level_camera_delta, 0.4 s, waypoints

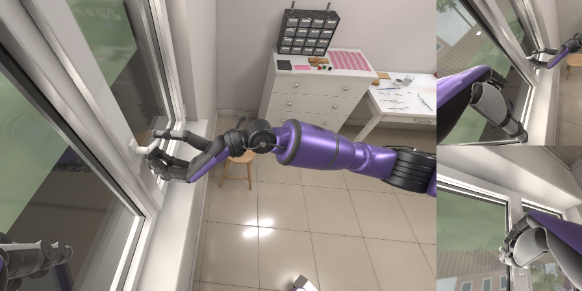R -199 525 414, -95 -23 22, -31 84 -45, 33, tips 26 47 220, 37 105 219, 7 105 219, -22 107 213, -48 110 191. L -167 313 -29, 0 100 0, 63 0 -77, 168, tips 26 18 216, 37 -182 218, 7 -183 219, -22 -184 213, -49 -181 180. Camera 1850, 0 79 62, 100 0 0

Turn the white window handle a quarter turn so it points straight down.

R495530461465498502472t500550484i500501499m500500500r500500500 L498501500500500500500
